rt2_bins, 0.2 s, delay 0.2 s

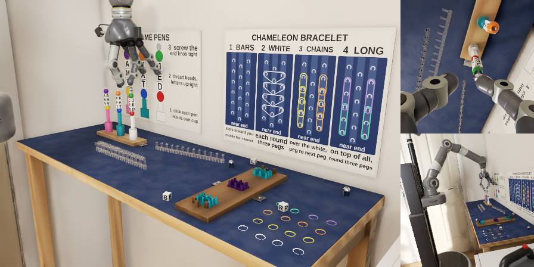R 612 132 208, 0 0 -100, 99 11 0, 21, tips 0 -23 176, 30 124 157, 0 21 178, -30 124 157. Base. Camera -156 -706 336, 78 57 -26, 59 -81 0

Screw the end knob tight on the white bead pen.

0 131 128 128 128 128 210 219 128 128 128 128 128 128 128 128 128 128 128 128 128 128 128
